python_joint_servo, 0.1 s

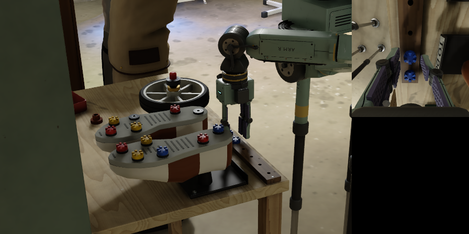R joints -94 108 70 136 63 90 50, 510 107 46, 0 0 -100, 100 -8 0, 36. Torso joints 591. Base. Camera 1219 1278 756, -38 -82 -44, -90 44 -5
arm.servo_j([-1.643, 1.890, 1.218, 2.371, 1.097, 1.577, 0.867])
arm.gripper.move(0.036)
torso.move(0.591)
base.move(0.000, 0.000, 0.000)

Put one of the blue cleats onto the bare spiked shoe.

arm.servo_j([-1.648, 1.878, 1.236, 2.387, 1.122, 1.560, 0.863])
arm.gripper.move(0.032)
